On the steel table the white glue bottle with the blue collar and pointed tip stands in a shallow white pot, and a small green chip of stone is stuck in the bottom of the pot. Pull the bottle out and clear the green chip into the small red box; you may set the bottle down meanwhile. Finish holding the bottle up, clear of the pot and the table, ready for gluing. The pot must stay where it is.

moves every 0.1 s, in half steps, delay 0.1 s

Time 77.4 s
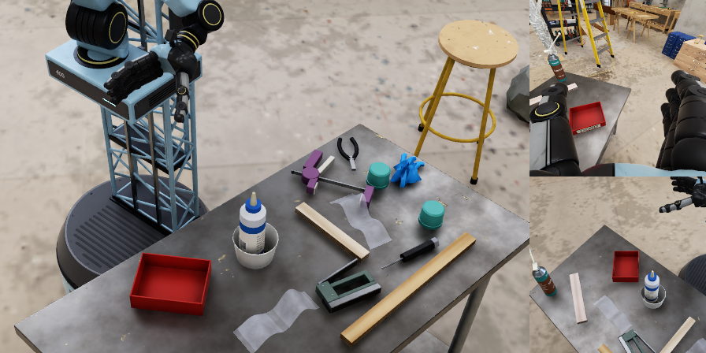C544 R444781598458530414410497543152t500408676i530590678m500590678r470590678e392680678

hold
R510508501504496500500t500503500i500497500m500497500r500497500
R526522500508488501500t500507500i500493500m500493500r500493500
R542538498514480499500t500510500i500490500m500490500r500490500
R557550497520476498500t500510499i500490499m500490499r500490499
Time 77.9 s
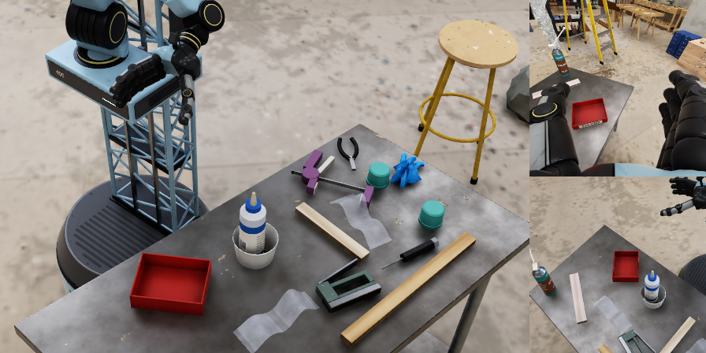C544 R448784598463533413408495538149t500413677i530585679m500585679r470585679e392681676

R564556498522472498500t500509499i500490499m500490499r500490499
R568560498522470498500t500508500i500490500m500490500r500490500e486526430
R568560498522468498500t500507500i500490500m500490500r500490500e485530428
R569560496524468498500t500507500i500489500m500489500r500489500e484532430
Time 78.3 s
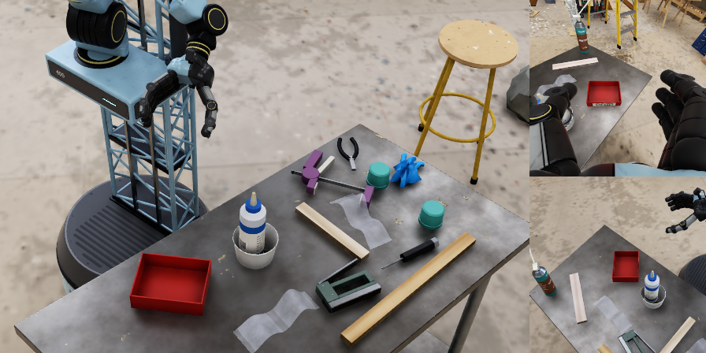C544 R462797598481547414402491517125t500424676i530572678m500572678r470572678e390685663

R567560494524468498500t500507500i500495500m500495500r500495500e484536432
R569558494522468498500t500507499i500495500m500495500r500495500e486540430
R567558492522470498500t500508499i500496500m500496500r500496500e487544428
R567558490524470498500t500499500i500498500m500498500r500498500e485548426
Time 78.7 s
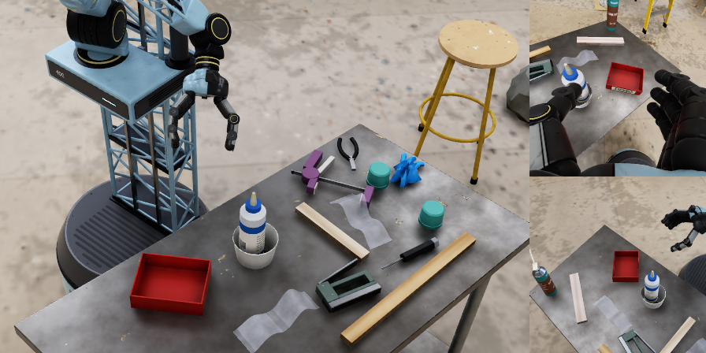C544 R478810597499561421401490493109t500432676i530563678m500563678r470563678e389693648

R568560484524468498500t500508501i500493500m500493500r500493500
R566558480524468496500t500501500i500498500m500498500r500498500
R563556470522468496500t500504500
R558552459522470498500t500506500i500498500m500498500r500498500
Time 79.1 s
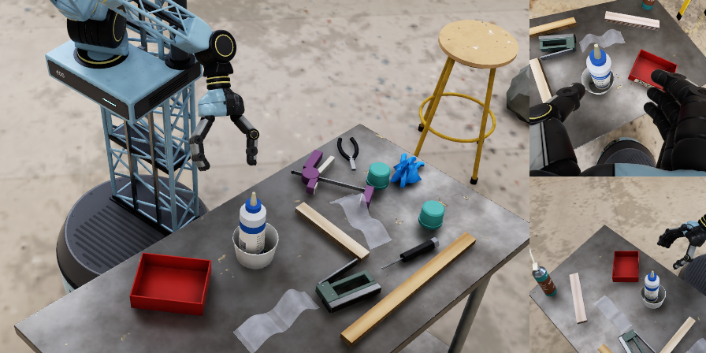C544 R493823594516574435405494471100t500436676i530559678m500559678r470559678e387705632

R544540458518474498500t500502499i500501500m500501500r500501500e475560441
R530526463514480497500
R512512475508488497500t500499500i500502500
Rt500499500
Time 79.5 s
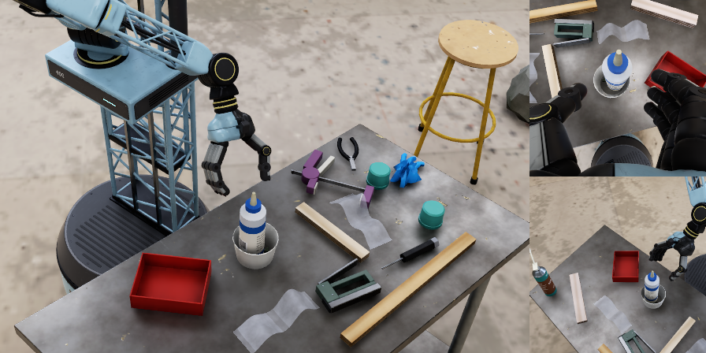C544 R502831586526581448411499455098t500438676i530559678m500559678r470559678e384716619

R500498498
hold
Rt500501500i500499500m500499500r500499500
R503510494t500505500i500496500m500496500r500496500
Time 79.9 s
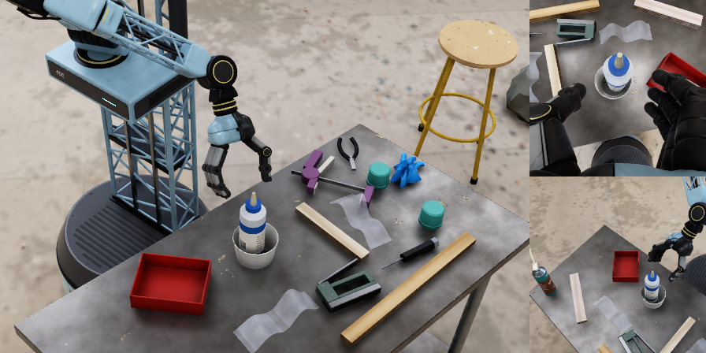C544 R502831586527581448411500454098t500438676i530560678m500559678r470559678e383718618

R507522487t500506500i500495500m500495500r500495500
R510536479i500495500m500495500r500495500
R512544477i500495500m500495500r500495500
R512546475500500500500i500495500m500495500r500495500
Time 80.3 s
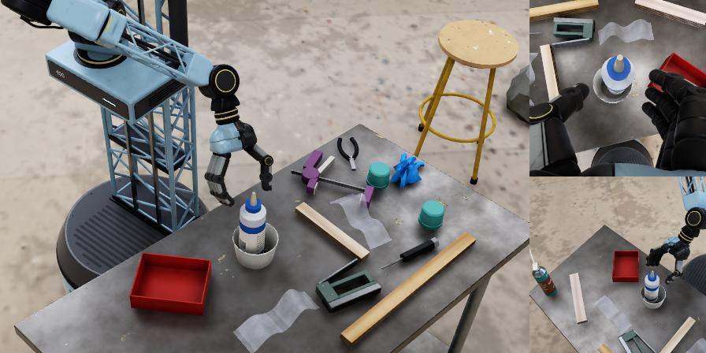C544 R504837582527581449411500454089t500443676i530555678m500555678r470555678e385721615

R515546473t500502500i500496500m500496500r500496500
R515546473t500504500i500497500
R512546475t500503500e517544469
R512540479t500510500i500495500m500494500r500494500e513540473
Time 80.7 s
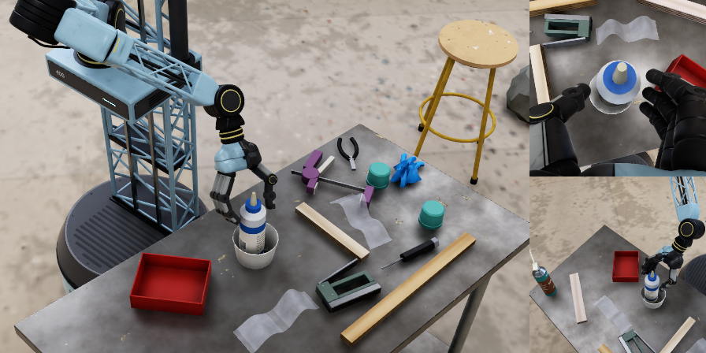C544 R507847576527582449411500454082t500445676i530551678m500550678r470550678e389729609

R508532481t500502500i500499500m500499500r500499500
R505518490t500506500i500497500m500497500r500497500
R502506498t500498500i500502500m500502500r500502500
hold
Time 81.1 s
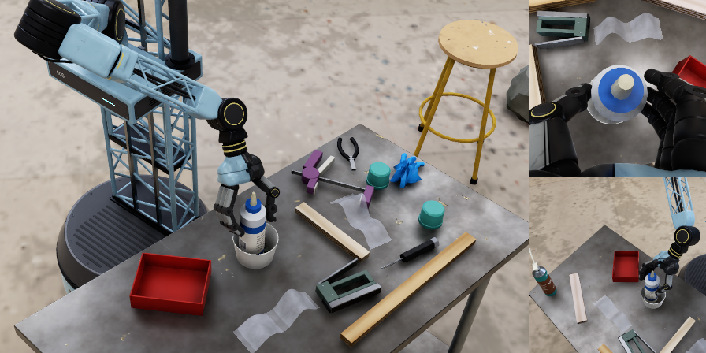C544 R509853573527582449411500454074t500450676i530548678m500548678r470548678e392736604

Ri500502500
Rt500501500i500499500m500499500r500499500
Rt500505500i500496500m500496500r500496500
Ri500495500m500495500r500495500
Rt500505500i500495500m500495500r500495500
Rt500505500i500495500m500495500r500495500
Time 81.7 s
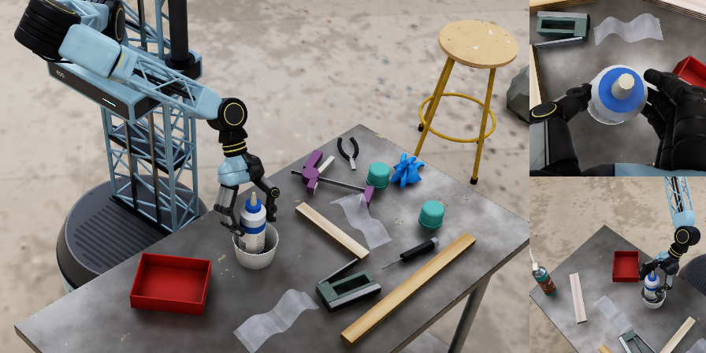C544 R509853573527581449411500454071t500452676i530547678m500546678r470546678e392736604

Rt500505500i500495500m500495500r500495500
Rt500505500i500495500m500495500r500495500
Rt500505500i500495500m500499500r500495500
Rt500505500i500495500m500501500r500495500
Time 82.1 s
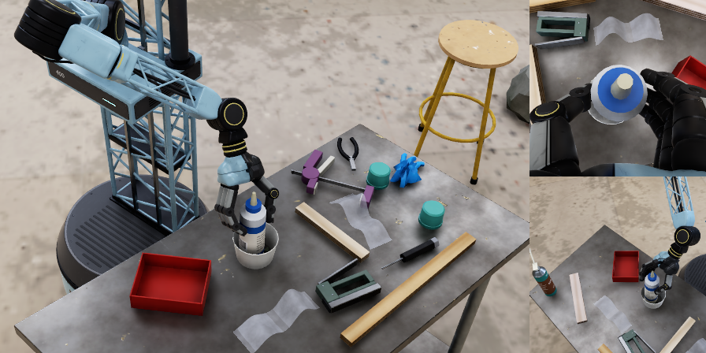C544 R509853573527581449411500454062t500457676i530541678m500541678r470541678e392736604

Rt500499500i500495500r500495500
Rt500499500i500495500r500495500
Ri500495500r500500499
Ri500495500r500501500
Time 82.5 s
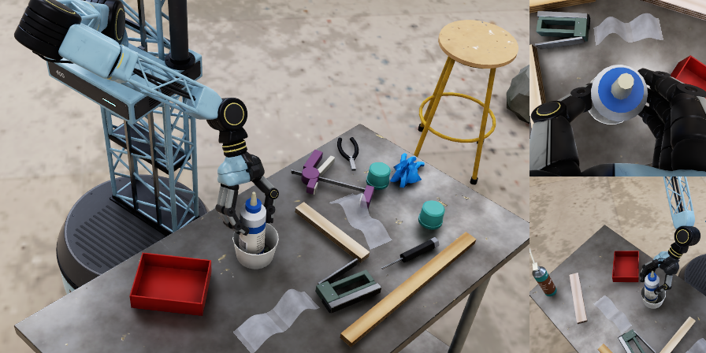C544 R509853573527581449411500454062t500457676i530535678m500543678r470536678e392736604

Ri500495500
Ri500495500
Ri500499500
Rt500510498i500496499m500495499r500495499
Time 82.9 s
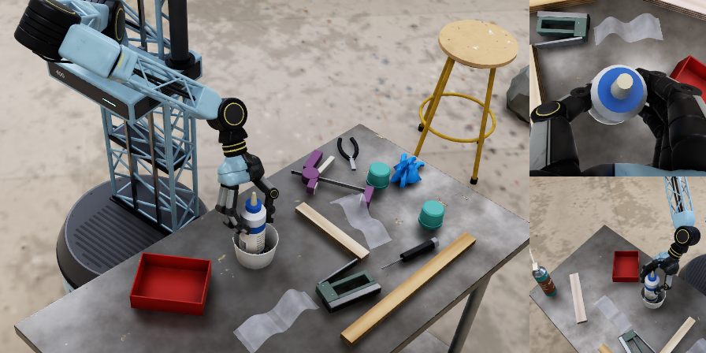C544 R509853573527581449411500454062t500457676i530530678m500543678r470537678e392736604

Rt500520495i500492497m500490498r500490498
Rt500526493i500487496m500487498r500487497
R500486500
R500464500i500486497m500486498r500486498
R500438500
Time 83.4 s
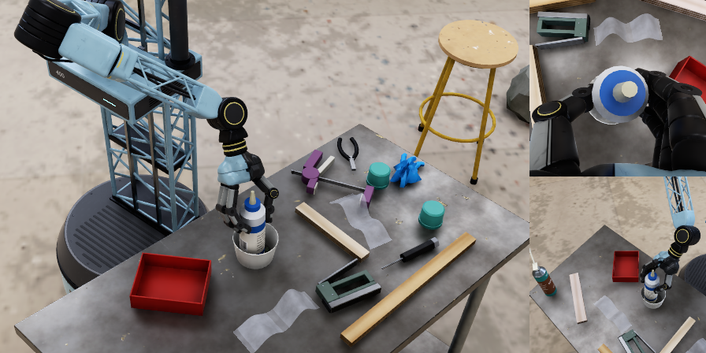C544 R509852573527582449411500454057t500461675i530530678m500541678r470535678e392735605

R498418502e483454533
R498410498r500488497
R497410492
R493424469500502500500
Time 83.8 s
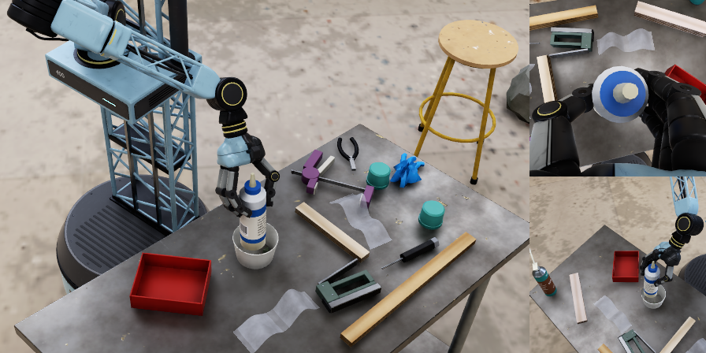C544 R509835573527581449411500454057t500461675i530529678m500541678r470535678e388726611

R484446438502504500500
R480472414502506500500e481516490
R477492403502508500500
R477504401502510502500
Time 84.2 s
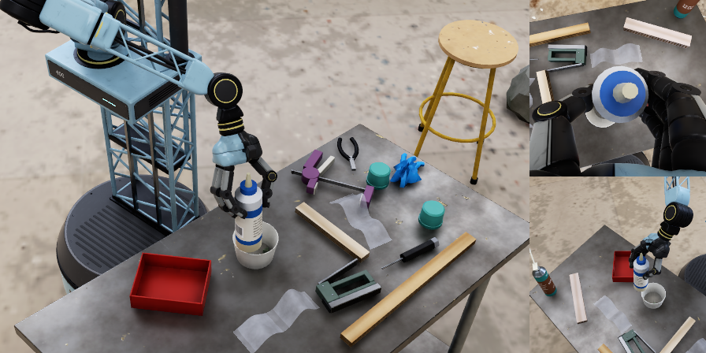C544 R506826558525582449410500457057t500461675i530529678m500541678r470535678e383723614

R475506401500510502500
R476518407500508500500
R478536414500508500500
R484558436
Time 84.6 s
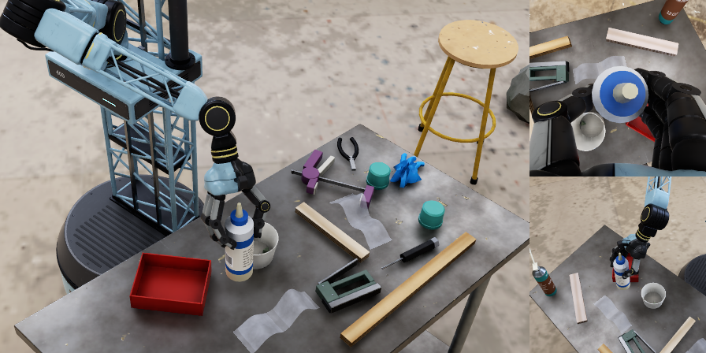C544 R501829537521584449407500463057t500461675i530529678m500541678r470535678e383731608

R491576465e505550468
R495570489
R498550500
R502528504
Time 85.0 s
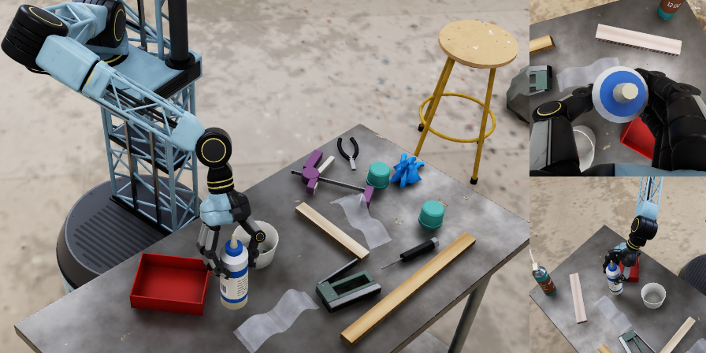C544 R499844530520584449407500464057t500461675i530529678m500541678r470535678e384741602

hold
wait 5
R498496502
hold
hold
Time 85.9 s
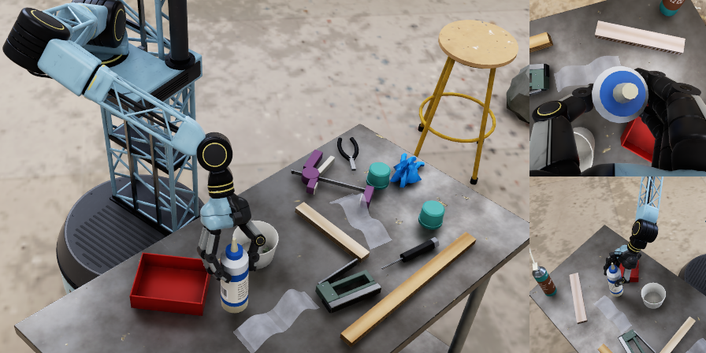C544 R499846530520583448407500464057t500461675i530529678m500541678r470535678e385743601

R500498502
R500510502
R500522502
R498526502
R500524502
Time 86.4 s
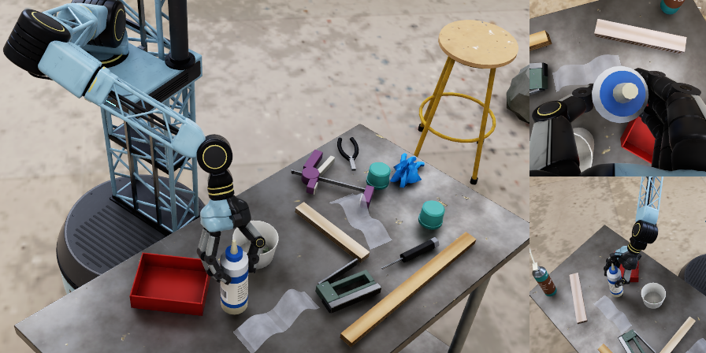C544 R499849530520583448407500464057t500461675i530529678m500541678r470535678e385744600

R500516502
R500512502
hold
R500500502
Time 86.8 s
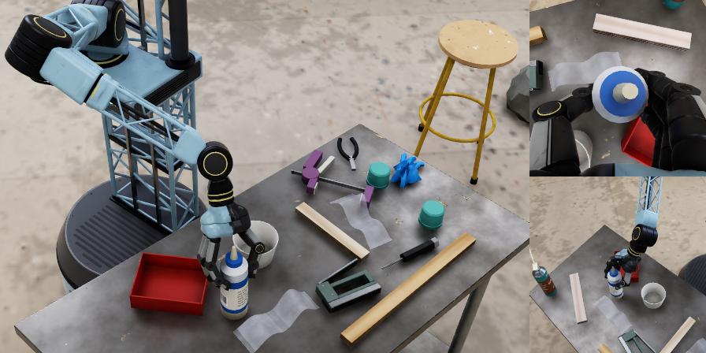C544 R499854530520583448407500464057t500461675i530529678m500541678r470535678e386746599

R500500502
hold
R498502502t500518496i500490497m500489498r500491498
Rt500506499i500497499m500496499r500497499
Rt500499500i500501500m500501500r500501500
hold
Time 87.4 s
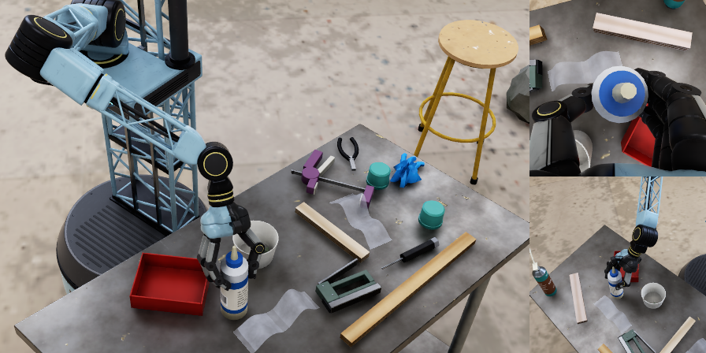C544 R499854530520583448407500464059t500459676i530530678m500542678r470535678e386746599

Ri500501500m500501500r500501500
Rt500500499i500501500m500501500r500501500
Rt500498500i500503500m500503500r500503500
Rt500493500i500509500m500506500r500508500
Rt500489500i500516499m500509500r500511500
R500498500t500489500i500516500m500509500r500510500
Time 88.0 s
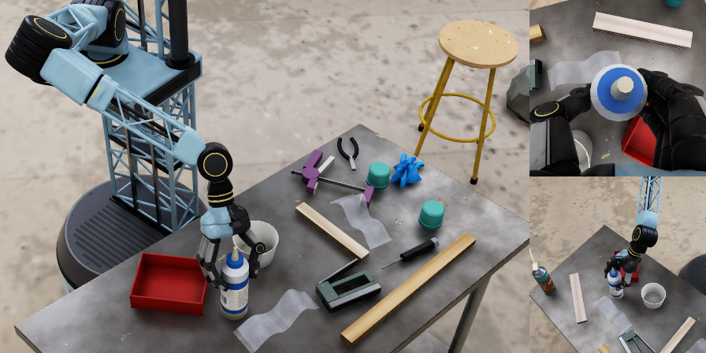C544 R499854530520583448407500464066t500456675i530534678m500545678r470539678e386746599

Rt500494500m500505500
Rt500499500i500505500m500501500
R500496502i500501500m500498500
R495484510r500501500
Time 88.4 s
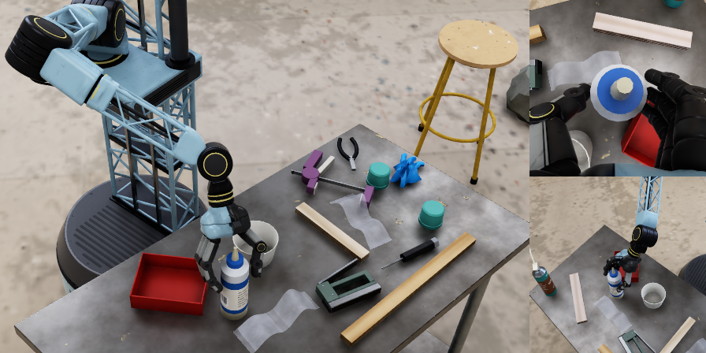C544 R499854530520583448407500464082t500447675i530549678m500552678r470548678e386746599

R492468521m500497500
R489448533m500498500
R486438541
R482436546e471450533
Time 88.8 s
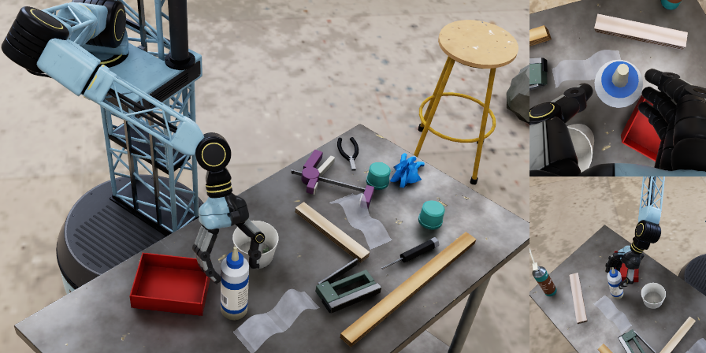C544 R498848534520583448407500464079t500448675i530549678m500550678r470549678e384741602

R479440554
R476450560
R476460564
R481474550
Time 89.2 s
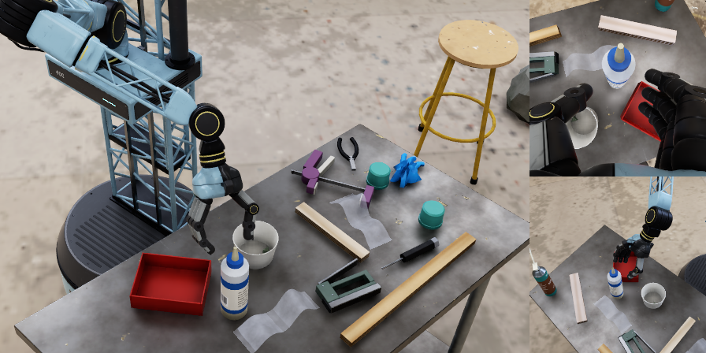C544 R493835546520583448407500464079t500448675i530549678m500550678r470549678e378729610

R487484533
R494494518
hold
hold
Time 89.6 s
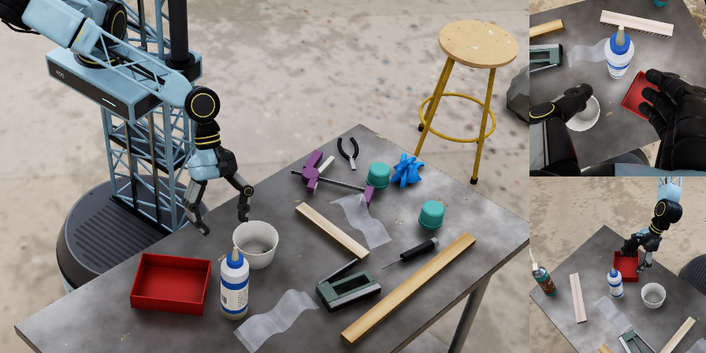C544 R490831554520583448407500464079t500448675i530549678m500550678r470549678e375723615

hold
hold
hold
Rt500506502i500498501m500498501r500499501
Rt500528506i500490506m500490506r500490506
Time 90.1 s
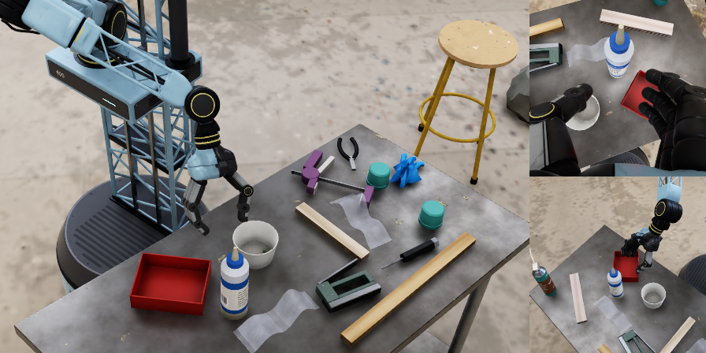C544 R490831554520583448407500464079t500448675i530549678m500550678r470549678e375723615

Rt500556504i500477510m500476510r500480509
Rt500577491i500469509m500469509r500467509
Rt500578476i500470505m500470505
hold
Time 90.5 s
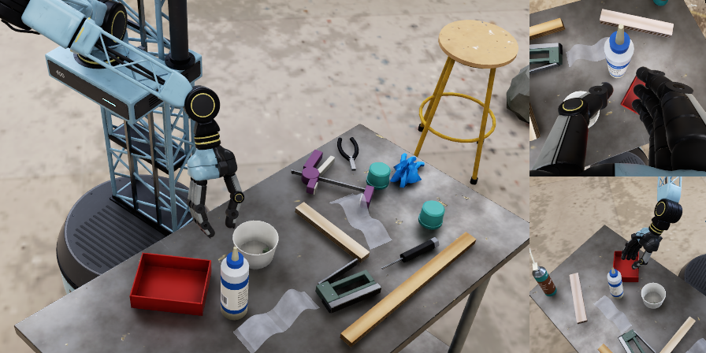C544 R490831554520583448407500464017t500492682i530532688m500532688r470533688e375724615

Rt500531483i500489499m500481498r500492500
Rt500525482i500494499m500481499r500494500
Rm500477498
Ri500507501m500476498r500507500
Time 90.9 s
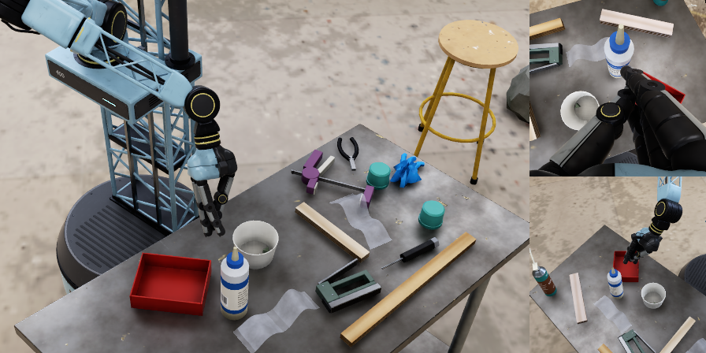C544 R490831554520583448407500464000t500522676i530512689m500538692r470515689e375724615

Ri500507501r500507501
Ri500507501r500507500
Rt500524483i500510501r500515502
Rt500525483i500512501m500475497r500515501
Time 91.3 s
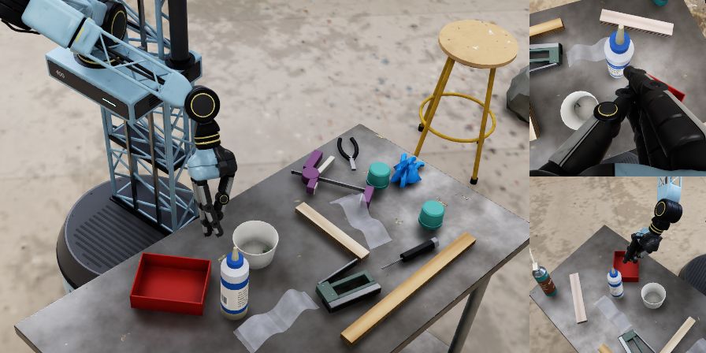C544 R490831554520583448407500464000t500521676i530518690m500538692r470520690e375724615

Ri500512501r500516501
Ri500513501m500475497r500513500
Ri500513500r500514500
Ri500512500r500514499
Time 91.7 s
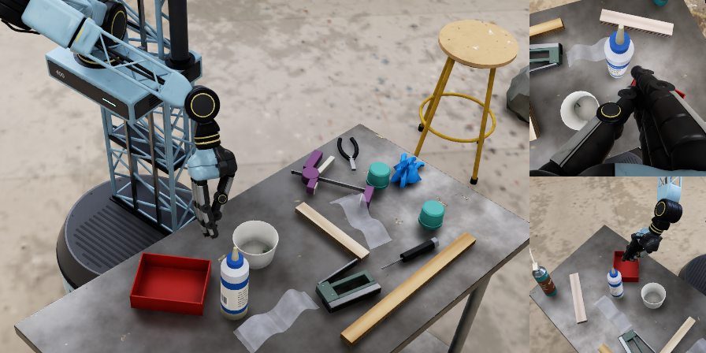C544 R490831554520583448407500464000t500524674i530532691m500539692r470537691e375724615

Ri500511500r500513499
Ri500513499r500512499
Ri500510499r500513498
Ri500508499r500511498
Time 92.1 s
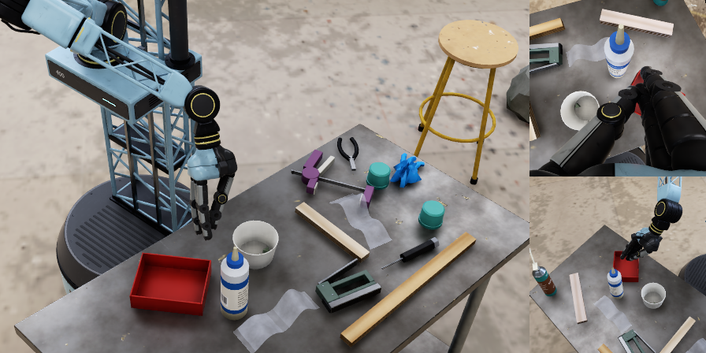C544 R490831554520583448407500464000t500524674i530546691m500540692r470553690e375724615

R505504507502502500500i500511498r500509498
R516516518506506501500i500511498r500511497
R525526528510510501500i500511498r500512497
R529528533510512501500i500513497r500512497
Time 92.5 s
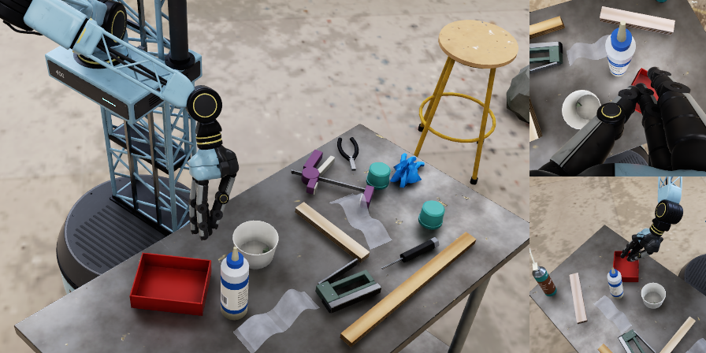C544 R491833556518584450406500466000t500524674i530558689m500540692r470566688e377724614

R527528533510512503500i500513497r500513496
R529530533512512503500i500512497r500510496e538522479
R529532533512512503500i500512496r500509496e538526477
R527532533512512503500i500510497r500511496
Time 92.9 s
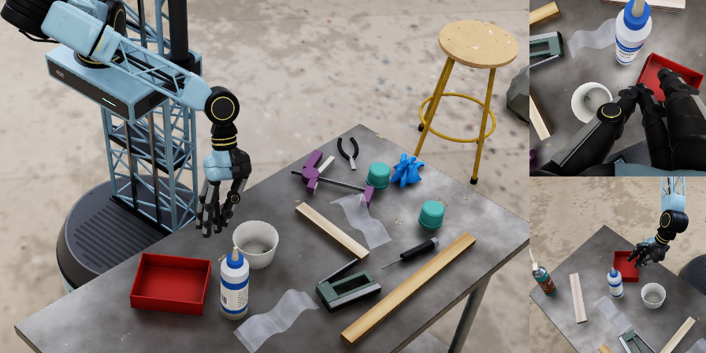C544 R497840563513588455403501475000t500524674i530573686m500540692r470580684e386728610

R529530535512510501500i500509496r500513494
R531530535512510501500i500509496r500511495
R529530533512512503500i500507497r500507496
R527530533512512503500i500512495r500510494
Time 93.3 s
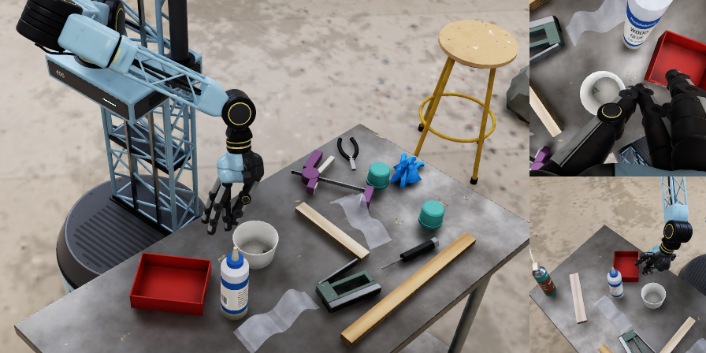C544 R504846570508592462401502483000t500524674i530584682m500539692r470594678e394733606

R527530533510512501500i500511494r500509494
R527530533510512501500i500509495r500511493
R527528531512510501500i500509495r500512493
R524524526510508503500i500512493
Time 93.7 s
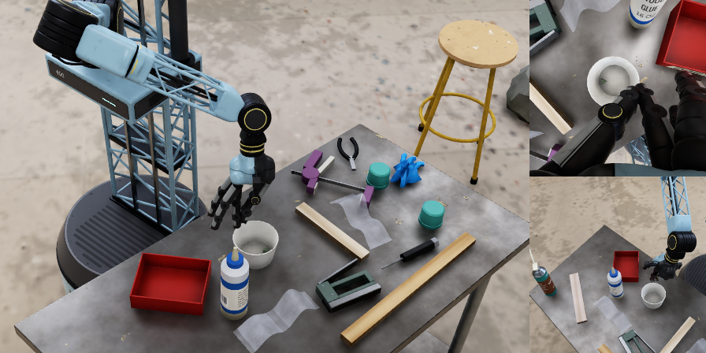C544 R509853577503595469400501493000t500524674i530596676m500539692r470604672e403738603

R516518520506506501500i500511493
Ri500510493
Ri500507495r500501499
hold
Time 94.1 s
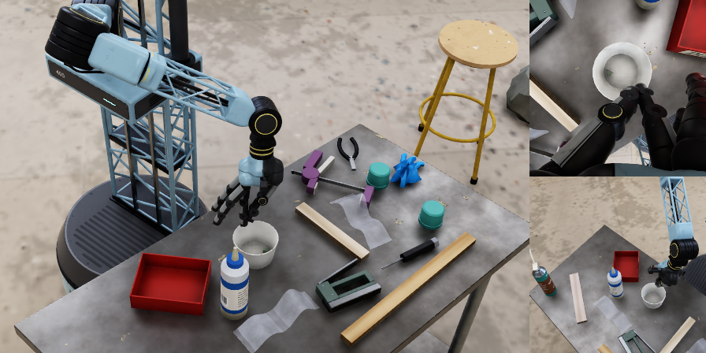C544 R513857582501597474400500497000t500524674i530609669m500539692r470613666e407741602

Ri500502499
R501506494500500502500r500500499
R499516484502502504500r500499500
R500528476501504506500
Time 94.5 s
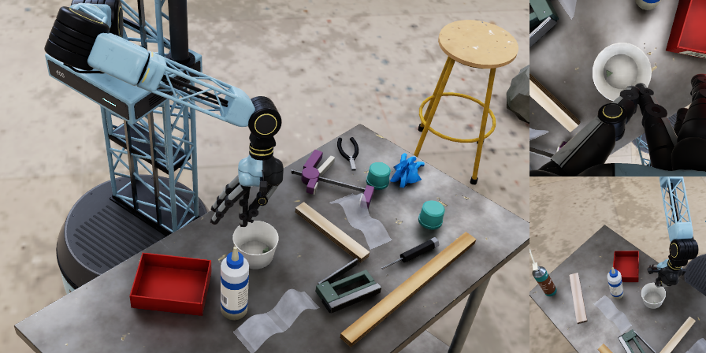C544 R513858581501597474400500497000t500524674i530613666m500539692r470614666e408741602

R501536470499504506500
R500544474500504504500
R500548482
R501546492
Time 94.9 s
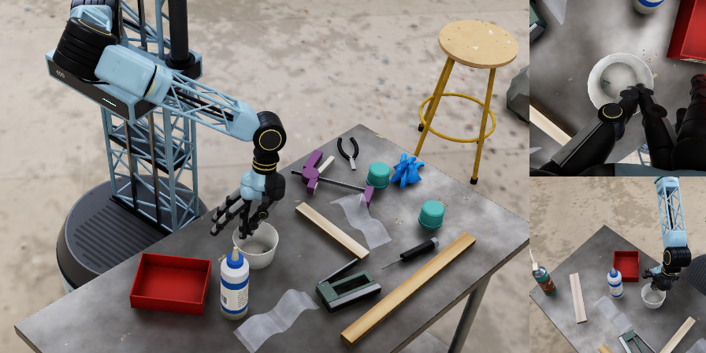C544 R513865575496597475400496500000t500524674i530613666m500539692r470613666e412747599

R500534498498500500500
R500520502
R498508502
hold
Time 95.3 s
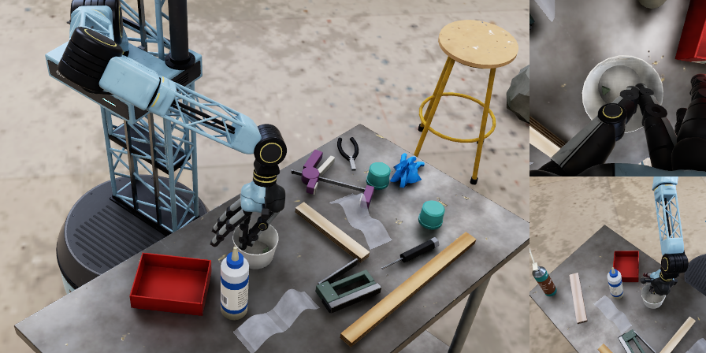C544 R513873574496597474400496500000t500524674i530613666m500539692r470613666e414752598

hold
hold
Rt500491505
hold
Rt500491505
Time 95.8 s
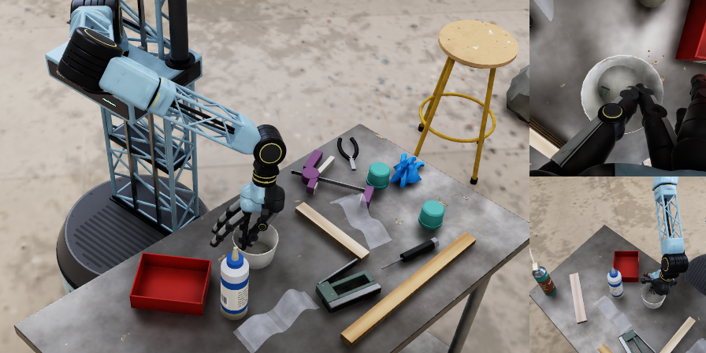C544 R513873574496597474400496501000t500522675i530613666m500538692r470613666e414752598

R500500500t500490504
Rt500488504
Rt500487505
Rt500484505
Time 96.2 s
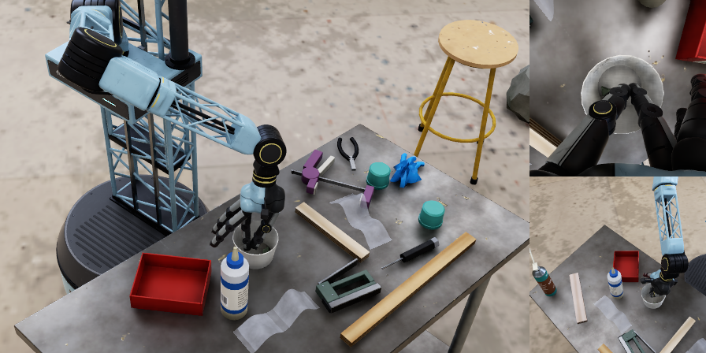C544 R513873574496597474400496501000t500508682i530613666m500525691r470613666e414752598

Rt500483505
Rt500488503
Rt500489502
Rt500488502
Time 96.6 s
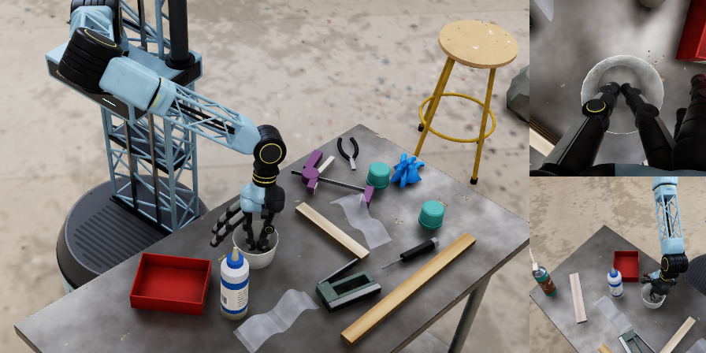C544 R513873574496597474400496501000t500490687i530613666m500514689r470613666e414752598

Rt500487502
R498500500t500495501r500499501
R492504497t500495501
R484506495t500495500
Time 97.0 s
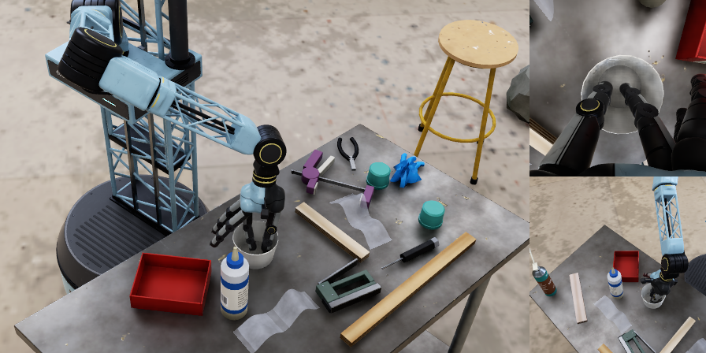C544 R513873574496597474400496501011t500479689i530613666m500513689r470613666e414752598

R485508493t500496500r500501500
R487508493t500495500
R488510495t500495500
R488510495t500495500r500501499
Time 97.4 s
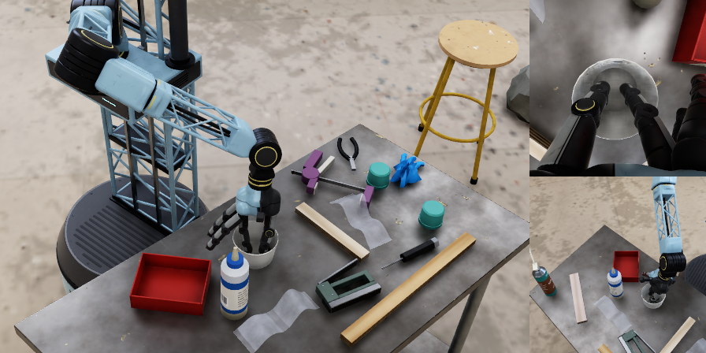C544 R510875573496597474400496501015t500475689i530613666m500513689r470614666e412752597

R492518495t500495500
R494524497t500495500
R498518500t500495500
Rr500499500
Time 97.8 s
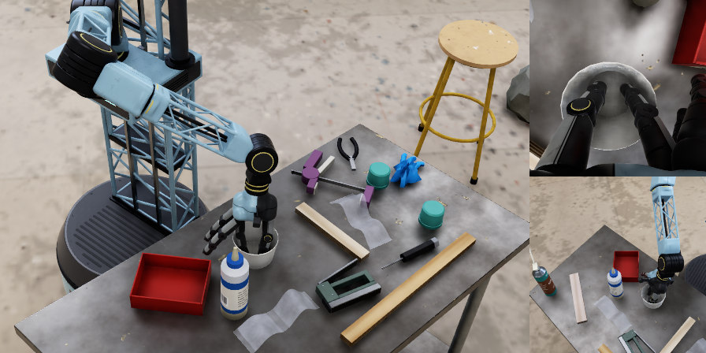C544 R509879572496597474400496500020t500470689i530613666m500513689r470614665e411754596

Rt500495500
Rr500499501
Rt500499500r500499501
Rr500499501
hold
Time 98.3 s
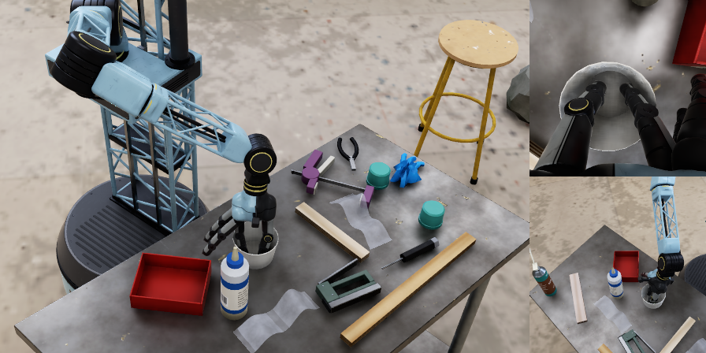C544 R508879572497597474400497501021t500469689i530613666m500513689r470613666e410754596

hold
Rt500499500
hold
hold
Rt500499500
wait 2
R498496500500494496500
R496484502501488488500e456498496
R498472504501486484500
